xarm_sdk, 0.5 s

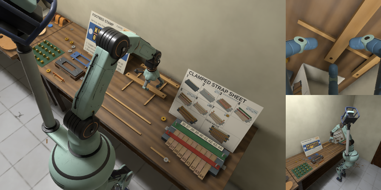R 466 -10 918, 0 -1 -100, 100 1 0, 58, tips 0 -37 138, 32 19 138, -32 18 139. Base. Camera -245 -525 1954, 48 39 -79, 63 -77 0
arm.set_servo_cartesian([466.5, -10.0, 917.7, 179.9, 0.6, 90.6])
arm.set_gripper_position(347)
arm.move_thumb(0.0, -37.0, 138.5)
arm.move_index(32.2, 18.6, 138.4)
arm.move_middle(-32.0, 18.3, 138.5)
base.move(0.0, 0.0, 0.0)

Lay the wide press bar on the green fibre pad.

arm.set_servo_cartesian([509.0, 63.1, 873.0, 179.7, 0.2, 90.6])
arm.set_gripper_position(348)
arm.move_thumb(0.0, -36.4, 138.0)
arm.move_index(31.9, 18.4, 138.3)
arm.move_middle(-32.3, 18.5, 138.6)
base.move(0.0, 0.1, 0.0)
